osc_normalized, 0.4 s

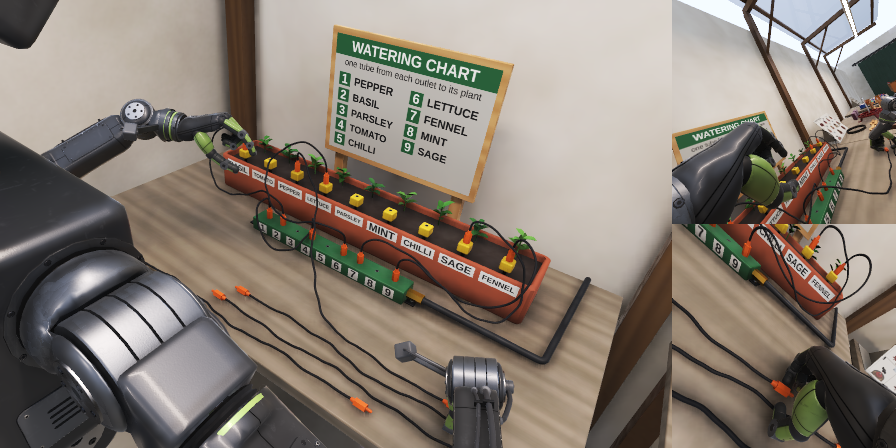R 441 -409 -2, -1 0 -100, 100 7 -1, 17, tips 16 20 106, 18 60 108, 6 44 75, -10 40 66, -21 39 60. L 502 142 253, 24 -73 -64, -44 51 -74, 22, tips 15 -21 124, 16 -73 126, 7 -43 74, -10 -40 66, -22 -39 60. Base. Camera -79 -469 664, 70 45 -56, 58 -81 8

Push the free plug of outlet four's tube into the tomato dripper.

[0.000, 0.000, 0.000, 0.000, 0.000, 0.000, 0.70, 0.000, 0.000, 0.000, 0.006, -0.035, -0.002, 0.000, 0.000, 0.000, 0.000, 0.000, 0.000, 0.000, 0.000, 0.000, 0.000, 0.000, 0.000, 0.000, 0.000, 0.000, 0.54, 0.000, 0.000, 0.000, 0.000, 0.000, 0.000, 0.000, 0.000, 0.000, 0.000, 0.000, 0.000, 0.000, 0.000, 0.000, 0.000, 0.000, 0.000]
